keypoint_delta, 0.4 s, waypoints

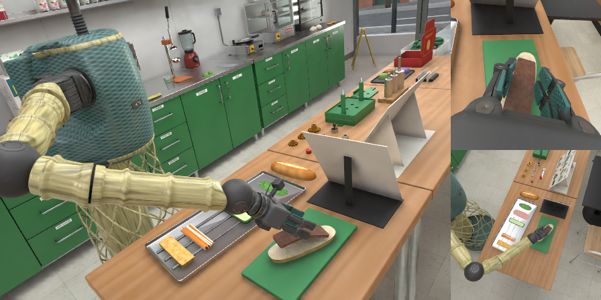R 95 608 714, 67 70 25, 34 1 -94, 46. Base. Camera 708, -8 43 90, 98 19 0

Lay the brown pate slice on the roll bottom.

R502502500501500496499500504 B500500500
